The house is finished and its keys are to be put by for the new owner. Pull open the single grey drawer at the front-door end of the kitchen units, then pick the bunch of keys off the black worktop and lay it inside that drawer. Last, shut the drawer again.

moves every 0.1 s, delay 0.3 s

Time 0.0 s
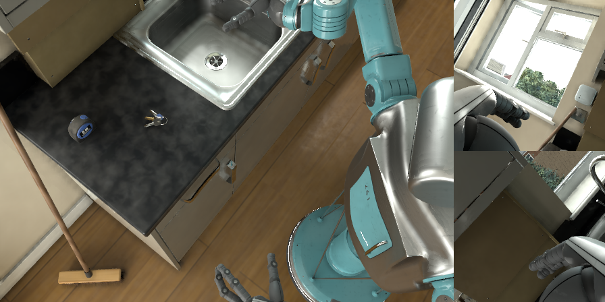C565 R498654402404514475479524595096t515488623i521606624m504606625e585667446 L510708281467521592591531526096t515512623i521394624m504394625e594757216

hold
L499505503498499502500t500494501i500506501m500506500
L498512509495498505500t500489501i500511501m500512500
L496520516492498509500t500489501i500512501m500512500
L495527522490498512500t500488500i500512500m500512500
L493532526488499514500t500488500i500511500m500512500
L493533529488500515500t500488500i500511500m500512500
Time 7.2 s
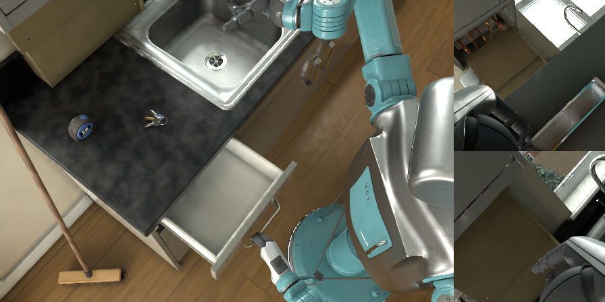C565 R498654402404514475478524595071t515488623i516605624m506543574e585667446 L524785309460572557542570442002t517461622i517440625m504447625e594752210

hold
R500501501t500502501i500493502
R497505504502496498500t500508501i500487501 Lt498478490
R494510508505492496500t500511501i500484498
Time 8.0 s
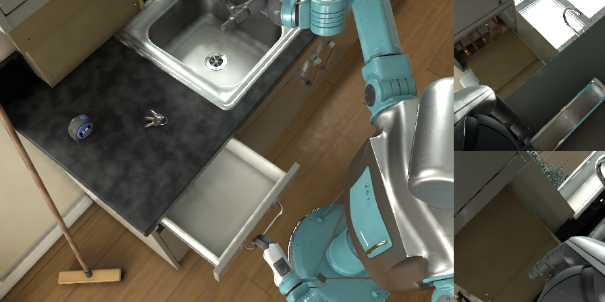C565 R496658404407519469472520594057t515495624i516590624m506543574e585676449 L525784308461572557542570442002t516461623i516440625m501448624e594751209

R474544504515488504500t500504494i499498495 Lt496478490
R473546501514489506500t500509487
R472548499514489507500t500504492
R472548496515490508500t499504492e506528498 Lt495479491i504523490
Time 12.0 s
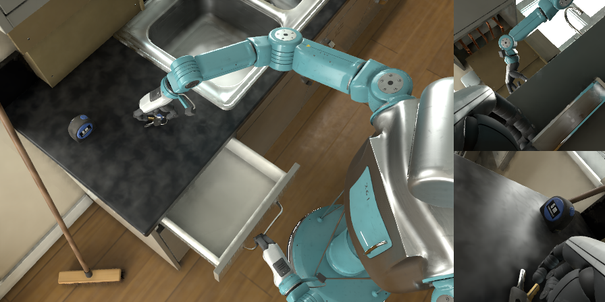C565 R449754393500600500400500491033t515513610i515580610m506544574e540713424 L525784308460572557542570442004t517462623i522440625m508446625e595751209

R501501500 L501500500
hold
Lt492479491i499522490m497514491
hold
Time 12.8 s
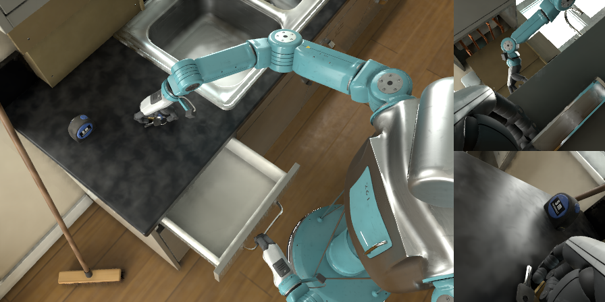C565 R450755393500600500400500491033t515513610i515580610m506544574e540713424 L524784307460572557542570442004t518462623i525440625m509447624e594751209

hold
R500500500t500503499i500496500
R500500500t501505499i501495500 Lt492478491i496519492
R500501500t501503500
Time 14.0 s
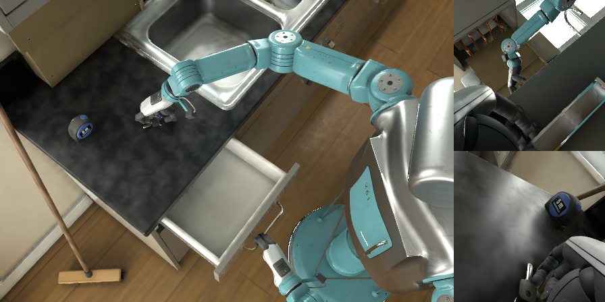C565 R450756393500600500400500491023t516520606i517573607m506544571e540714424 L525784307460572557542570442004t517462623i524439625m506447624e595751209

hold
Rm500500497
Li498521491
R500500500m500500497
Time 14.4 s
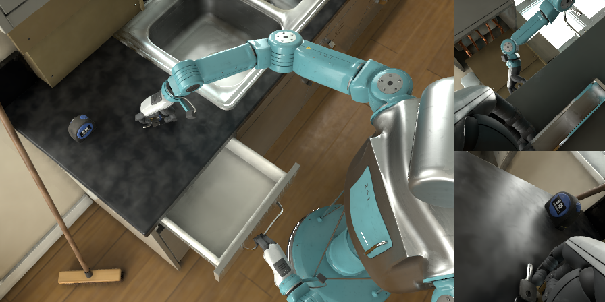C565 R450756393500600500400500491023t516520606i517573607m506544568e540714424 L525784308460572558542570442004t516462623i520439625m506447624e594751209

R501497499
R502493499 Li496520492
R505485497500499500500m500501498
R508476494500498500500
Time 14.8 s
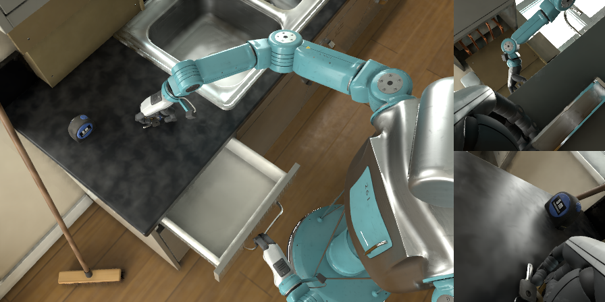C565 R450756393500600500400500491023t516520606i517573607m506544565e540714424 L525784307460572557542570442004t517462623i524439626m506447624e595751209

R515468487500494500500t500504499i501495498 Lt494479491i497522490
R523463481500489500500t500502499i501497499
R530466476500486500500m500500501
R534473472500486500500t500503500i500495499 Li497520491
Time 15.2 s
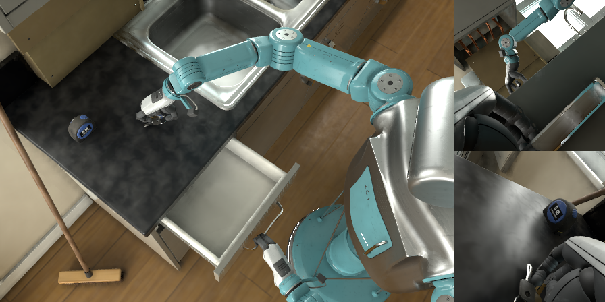C565 R452749391500600500401500489023t516520606i516573607m506545562e541711426 L525784307460572557542570442004t517462623i523439626m506447624e594751209

R537481469500486500500t500504499i500494498
R539487468500485499500t500505499i501493498
R540494468500485499500t500506499e506497507
R540498467499485499500t500507499i501492497m500500499e505499505
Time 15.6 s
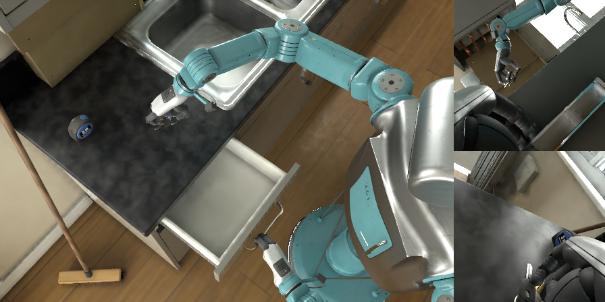C565 R464737380499600501404499471024t516520606i516574608m506545563e544708430 L525784307460572557542570442004t517462623i524439626m506447624e595751209

R540506467499486499500e504503503
R539514468500486499500t501508498i501491497e504506503
R535524471500486499500
R531532475500485499500
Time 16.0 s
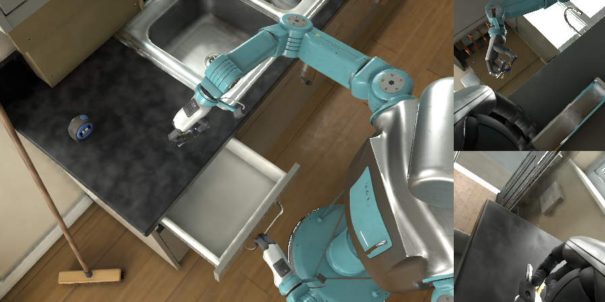C565 R480734367499600500413499451023t516521606i516573608m506545563e547708432 L525784307460572557542570442004t517462623i524439625m506447624e595751209

R525539479499485500500
R521544483499486500500t501505500i501493498
R516547487499488500500t501504500i501494498 Lt495479491i496521491
R513549490500490500500t501503500i501495498m500500501
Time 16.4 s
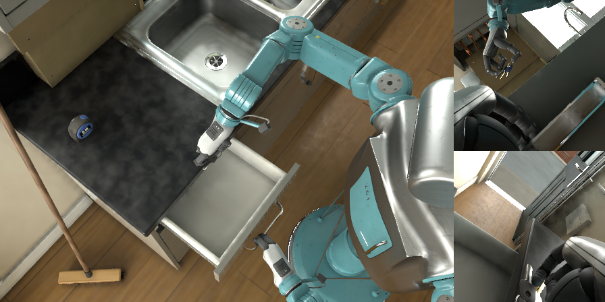C565 R493743356500600501422500437023t516521606i516573608m506545562e548711433 L525784307460572557542570442004t517462623i524439625m506447624e595751209

R509550492t500503499 Li496523490m499515490
R507551494 Li498524489
R505551496t500504499m500500501
R504550497i501494498e505518494 Li503525488
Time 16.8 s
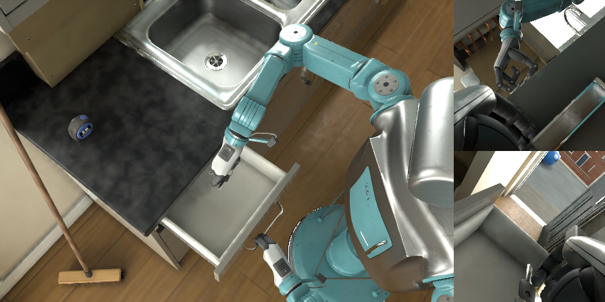C565 R500762350499600500435500424023t517520606i516573608m506545562e550719432 L525784308460572557542570442004t517462623i521439625m506447624e595751209

R503543498t500505499i501493497 Li498521490
R502534499500500500500t500506499i501492497m500500499
R501525499t500507499i501491497 Li500523489
R500518500t500504499i501494498
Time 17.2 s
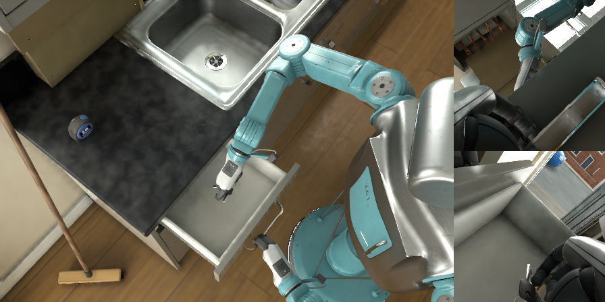C565 R502783348500600500436500423023t516521606i517573608m506545564e553728430 L524784307460572557542570442003t518462623i523440625m505448624e594751209

R500510500i501495498
Rt501503499m500500501
hold
hold
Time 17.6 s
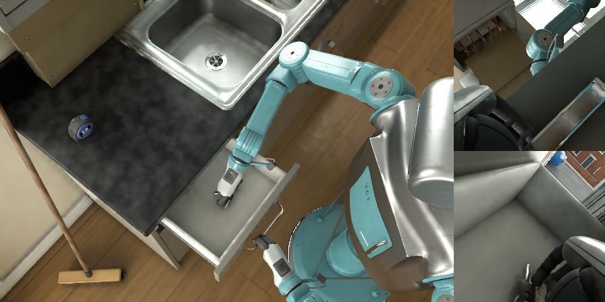C565 R503796348500600500436500423023t516521606i516573608m506545563e554733428 L525784308460572557541570441003t517462623i519441625m504448624e594751209

R500500500
R500502500
R500504500
R500504500
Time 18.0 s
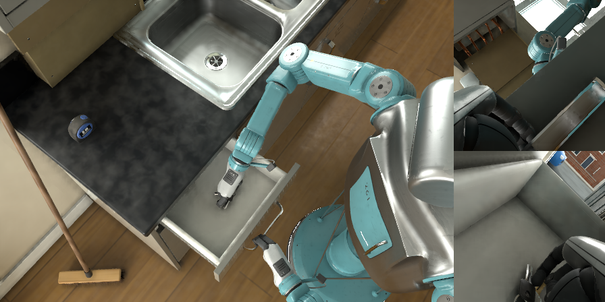C565 R503796348500600500436500423023t517520606i517573608m506545564e554733428 L525784307460572557541570441003t517462623i519441625m504448624e594751209

R500504500
R500504500
R500504500
R500504500
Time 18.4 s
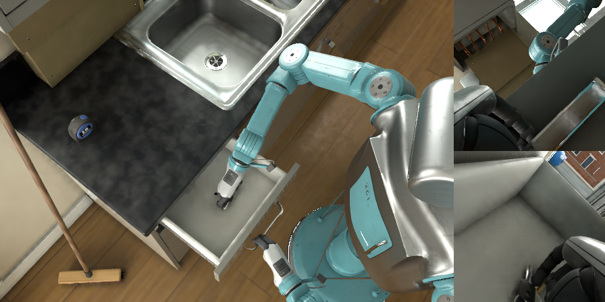C565 R503797348500600500436500423023t517520606i517573608m506545564e554733427 L525784308460572557542570441003t517462623i519441625m504448624e594751209

R501504500t499504500 Lt494479491
R500500500t499505499i501493498 L500500500500500500500
hold
Rm500500499
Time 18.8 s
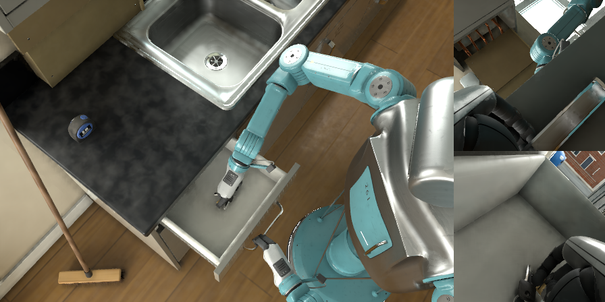C565 R502798348499600500436500423024t517520606i517573607m506545564e554734427 L525784307460572557542570441003t517462623i519441625m504448624e594751209

R500500500
hold
hold
Rt500503499i500496499
Rt500501500i500499500
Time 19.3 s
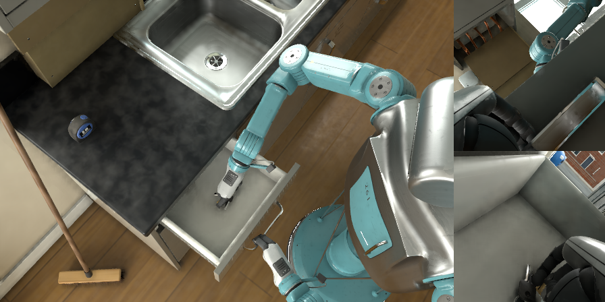C565 R502798348500600500436500423024t516520606i517573607m506545563e554734427 L525784308461573557542569441003t517462623i519441625m504448624e594751209

Rt500499500i500501500
Rt500498500i500502500
Rt498497500i500502500
Rt498497500i500503500
Rt500496502i499505502m500499503
R501500500m500499507
Ri499502501m500499509 Lt493478491m501515490
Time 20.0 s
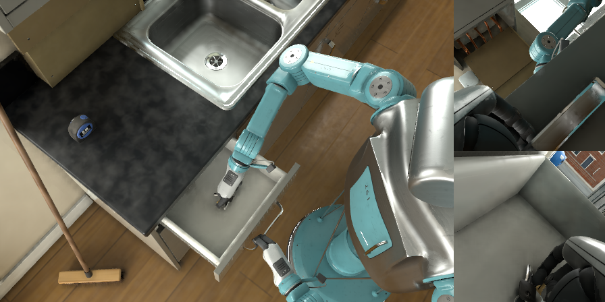C565 R502798348500600500436500423026t516518607i516575607m506545563e554734427 L525784308461573557542569441003t517462623i519441625m504448624e594751209

hold
R500500500m500500505
R500496500
R500490500t500494507i500505507
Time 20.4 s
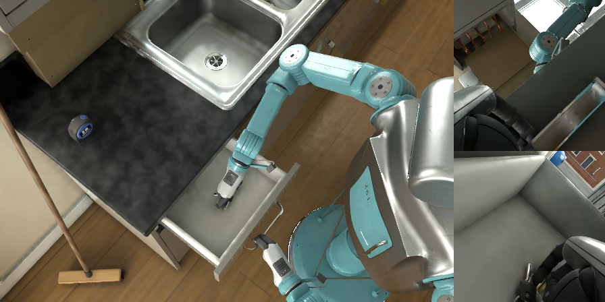C565 R503798348500600500436500423031t515515608i516579609m506543570e554734427 L525784308461573557542569441003t517462623i519441625m504448624e594751209

R500480501t500491512i500507512
R500469501
R499456501t500496506i500503506
R499447503t499500502
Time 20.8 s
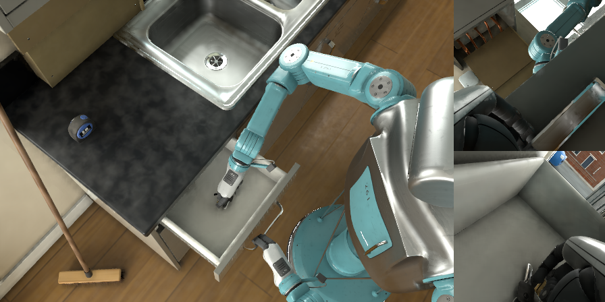C565 R503795348500600500436500423036t516512612i515582613m506543574e554732428 L525784308461573557542569441003t516462623i519441625m503448624e594751209

R499444505500500501500
R500445507499500504500
R501446509499500510500
R501446513499500514500
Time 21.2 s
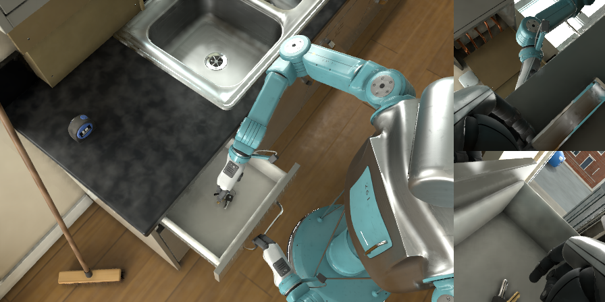C565 R502779349499600500436500423044t515506620i515587621m506543574e553726431 L525784308461573557542569441003t516462623i519441625m503448624e594751209

R500448517499500516500
R499451523499499517500
R498456530498499518500
R498464534498500516500
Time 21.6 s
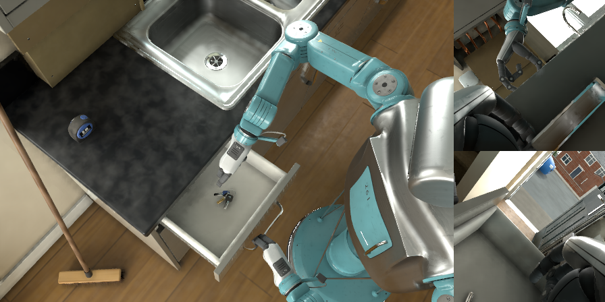C565 R502754354484599499437489423043t515507621i515587621m506543574e557715439 L525784308461573557542569441003t516462623i519441625m503448624e594751209

R498477531499500512500
R498488523500500508500 Lt492478490i501522490m502514490
R499496512500500504500
R499499504
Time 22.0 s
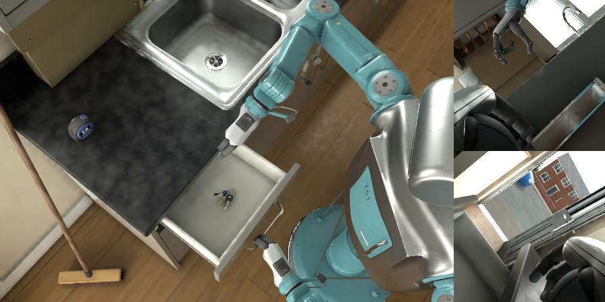C565 R501738364463593497441474423043t515507621i515587621m506543574e569706447 L525784308461573557542569441003t516462623i519441625m503448624e594751209

Li504524489
hold
hold
Li501522490
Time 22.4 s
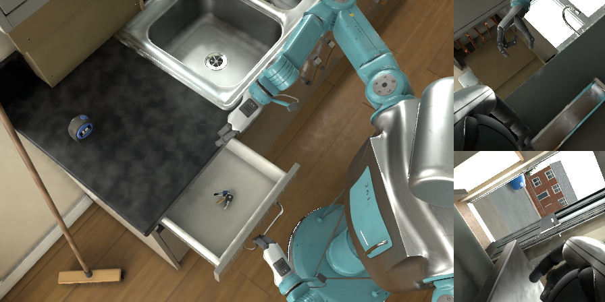C565 R500735371456590497443470423043t515507621i515587621m506543574e576701450 L525784308461573557542569441003t516462623i516441624m504447624e594751209

L498500502
L492500507i500520491
L483501514t491476490i497517493
L474501522
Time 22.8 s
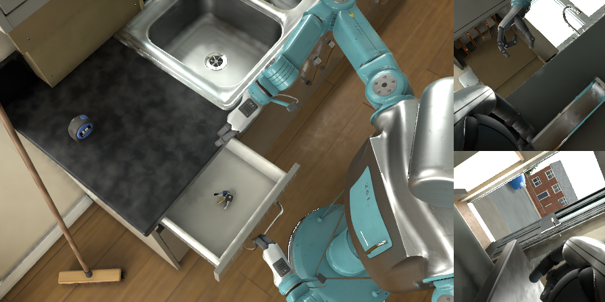C565 R500735371456590497443470423043t515507621i515587621m506543574e576701450 L525784307461573557543569441003t517462623i520441625m504448624e594751209

L466501528501501503500
L461501531i497519492
L458501533
L457501534501500502500
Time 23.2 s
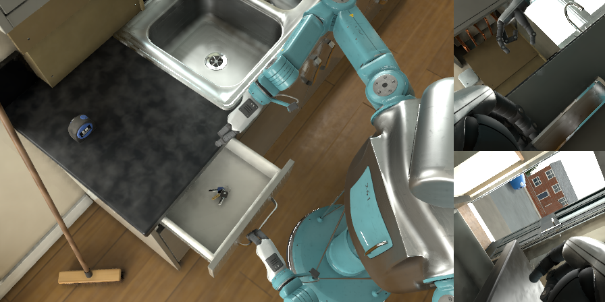C565 R500735370456590497443470423043t515507621i515587621m506543574e576701450 L519784312461573557543568441004t518463623i524440625m504448623e588752213

L457501535501500503500i496518492
L458501534
L460501532i497520492
L465501528502500502500t492477490i498522491
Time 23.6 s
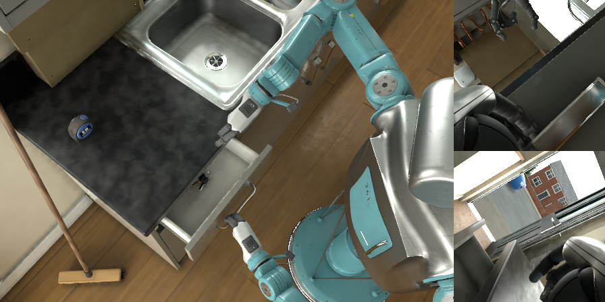C565 R500735370456590497443470423043t515507621i515587621m506543574e576701450 L502784325461572557543569442004t518463623i524440625m504448623e572752226

L472501522
L479501517501500502500
R500500500 L484501512t493478490i503524488
L487501509
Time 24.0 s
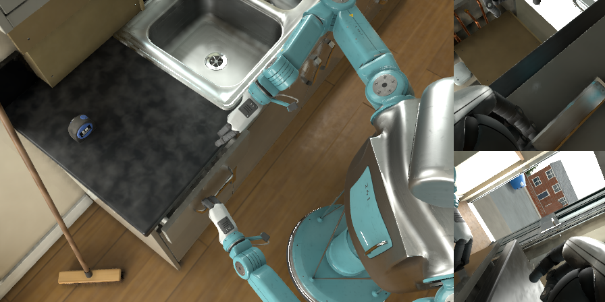C565 R500735370456590497443470423043t515507621i515587621m506543574e576701450 L486784337460571558542570442004t517462623i522439626m504447623e558747243

L490501507
L494501506t492478490i501522490
L497500504
hold
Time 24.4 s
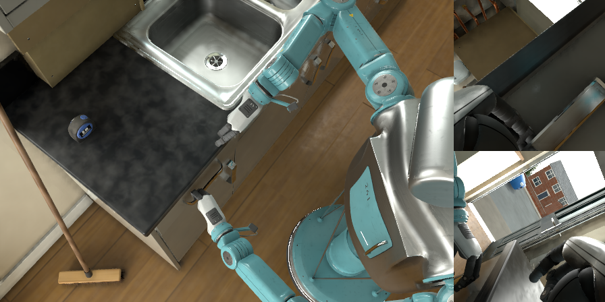C565 R500735370456590497443470423043t515507621i515587621m506543574e576701450 L479784343460571558542570442003t517462623i519441625m504447624e553743252

Li504523489
hold
hold
L500500500500500500500t492477490i501522490
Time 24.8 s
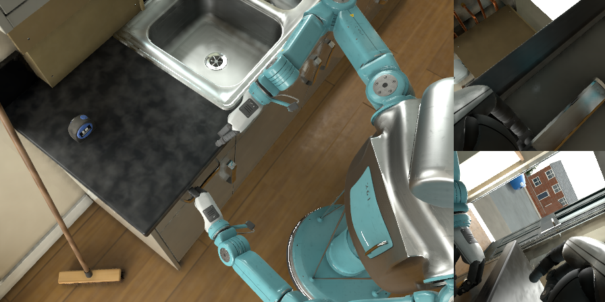C565 R500734370456590497443470423043t515507621i515587621m506543574e576701450 L478784344460571558542570442003t516463623i516442624m504448623e552742255

hold
Li500520491
L501501501i497517493
hold
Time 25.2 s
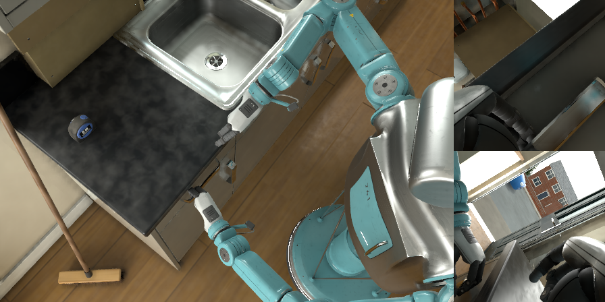C565 R500735370456590497443470423043t515507621i515587621m506543574e576701450 L477784344460572557543569442003t517462623i520441625m504448623e552741254

L500500500500500500500
Li497519492
hold
hold
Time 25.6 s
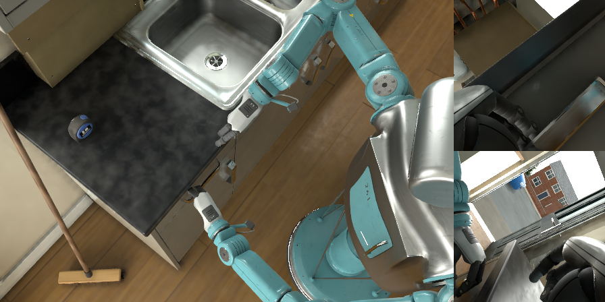C565 R500735370456590497443470423043t515507621i515587621m506543574e576701450 L477784344461572557543569442004t517463623i523440625m504448623e552741254

Lt494480492i499517493m501512493
Lt497492497i500507497m500505497
Lt500501500i500499500m499500500
Lt499501500m499499500
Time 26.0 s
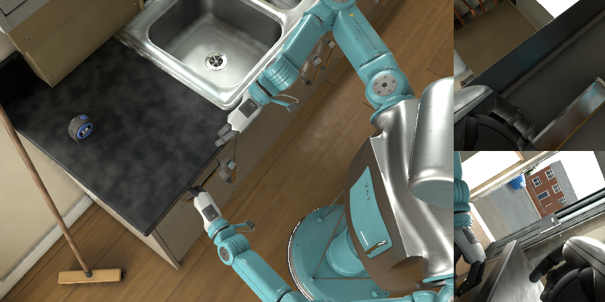C565 R500735370456590497443470423043t515507621i515587621m506543574e576701450 L478784344462573556544568442004t517462623i522440625m505448623e551741254

Lt499502500i500499500m500498500
Lt499502500i500498500m500498499
Lt499505500i500496499m500495499
Lt498510501i499492500m500489500
Lt497511501i499494500m500489502
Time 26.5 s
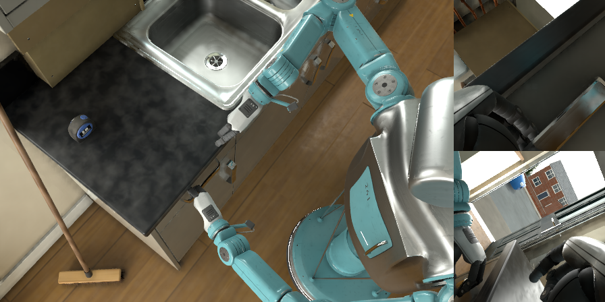C565 R500735370456590497443470423043t515507621i515587621m506543574e576701450 L477784344461573556544568442008t518465623i522438626m504445624e552741254

Lt498507501i499498501
Lt499502500i500501500m500496501
L502498500501500502500t500505500i500496500m500493500
L504495499502501504500t500509500i500491500m500489500
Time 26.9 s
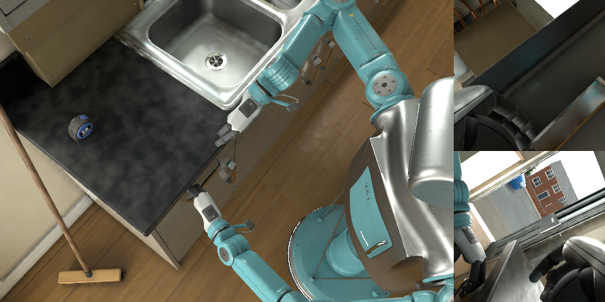C565 R500735370456590497443470423043t515507621i515587621m506543574e576701450 L477784344461573557544569442024t516473624i521431625m504436624e552741254

L508490495502501503500i500491500
L513486491
L520482485t500502500m500496500
L527479480m500495500
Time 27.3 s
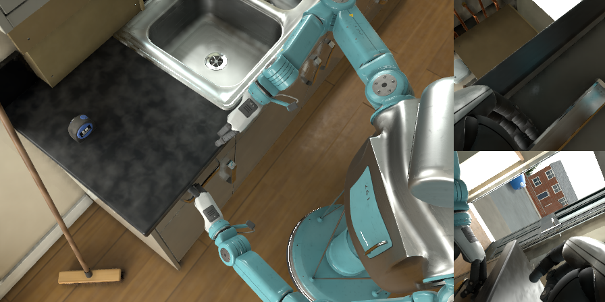C565 R500735370456590497443470423043t515507621i515587621m506543574e576701450 L478783344459570558541571443040t515481624i521426626m504426625e553743252

L531485476m500498500
L531487476m499500500
L527491479m500501500
L521494484
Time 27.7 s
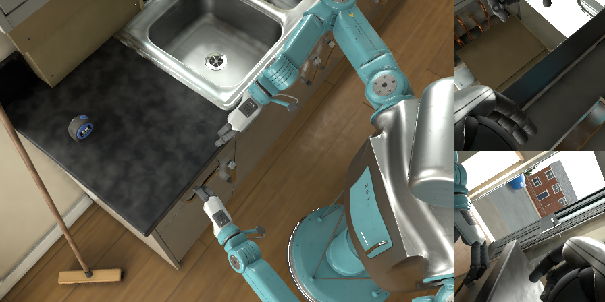C565 R500734371456590497443470423043t515507621i515587621m506543574e576701450 L486777338459570558540571443047t515484624i521423626m504422625e558746241

L512497491
hold
hold
hold
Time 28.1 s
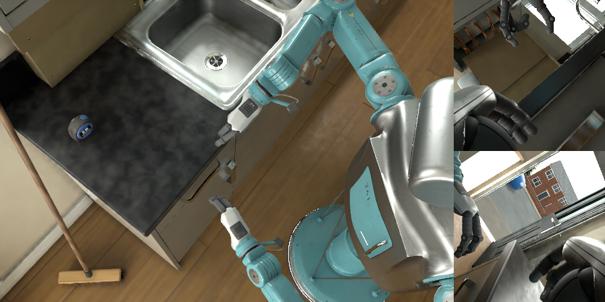C565 R500735370456590497443470423043t515507621i515587621m506543574e576701450 L497772329459570558540571443047t515484624i521422626m504422625e568750228

hold
hold
hold
hold
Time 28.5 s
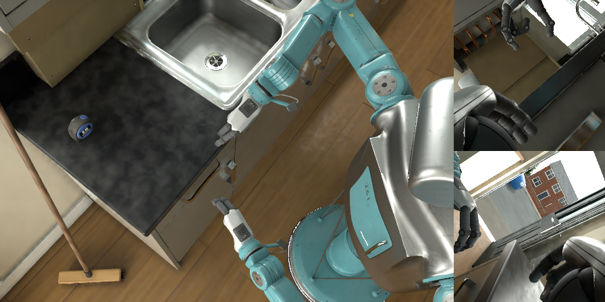C565 R500735370456590497443470423043t515507621i515587621m506543574e576701450 L498772329459570558540572443047t515484624i521422626m504422625e568749228

hold
hold
hold
hold
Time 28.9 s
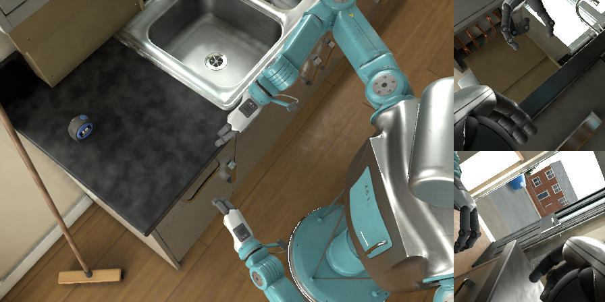C565 R500735370456590497443470423043t515507621i515587621m506543574e576701450 L498772329459570558540572443047t515484624i521422626m504422625e568749228

hold
hold
hold
hold
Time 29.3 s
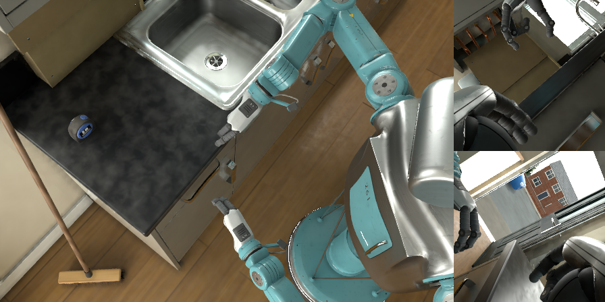C565 R500735370456590497443470423043t515507621i515587621m506543574e576701450 L498772329459570558540572443047t515484624i521422626m504422625e568749228

done
